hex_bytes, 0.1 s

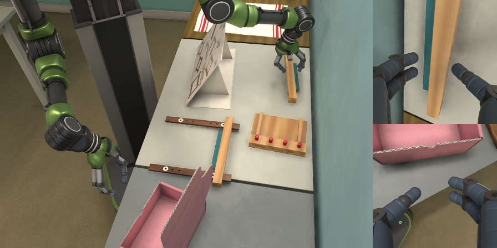R -267 875 517, 26 87 -43, -56 -23 -80, 38, tips 0 -28 145, 12 27 146, -12 27 146. L 381 951 1097, 31 95 -4, -94 31 12, 46, tips 0 32 145, 12 -31 147, -12 -31 147. Base. Camera 1008, -5 76 65, 100 6 0

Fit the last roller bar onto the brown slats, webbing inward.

800800800800800800B1F800800800800800800800800800802817849800800800A1B800800800800800800800800800800800800
